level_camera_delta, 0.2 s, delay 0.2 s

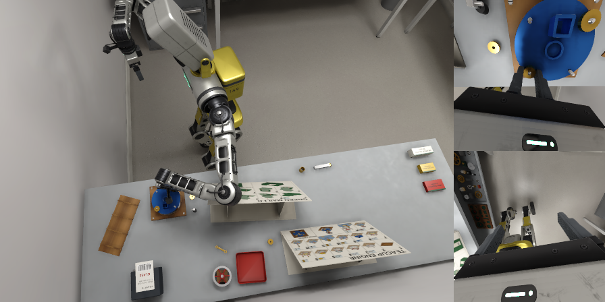R -395 999 794, 0 100 0, -40 0 92, 110. L -238 1262 294, 1 100 0, -100 1 9, 24. Base. Camera 1329, 1 93 36, 100 -2 0

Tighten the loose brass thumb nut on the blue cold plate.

R500500500500500500500 L499500499500522500492 B500500500
